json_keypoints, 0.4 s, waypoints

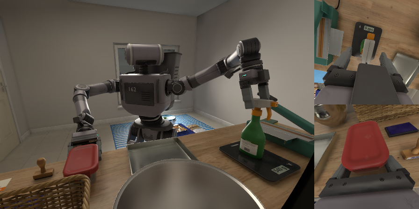R 651 58 26, 63 64 -45, 71 -70 -1, 88. L 364 630 223, 19 23 -95, 77 -64 0, 86. Camera 989 504 358, -89 -39 -25, -40 92 -2
{"right": {"points": [575.7, -18.6, 80.2, 612.5, 95.8, 26.5, 689.2, 19.7, 25.7]}, "left": {"points": [341.7, 602.6, 337.1, 405.2, 596.3, 222.5, 323.7, 664.0, 222.6]}}

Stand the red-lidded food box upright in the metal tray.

{"right": {"points": [575.8, -20.0, 80.1, 614.3, 92.3, 26.2, 687.0, 20.8, 25.6]}, "left": {"points": [323.3, 583.2, 398.0, 390.2, 573.2, 283.8, 304.1, 646.9, 283.1]}}
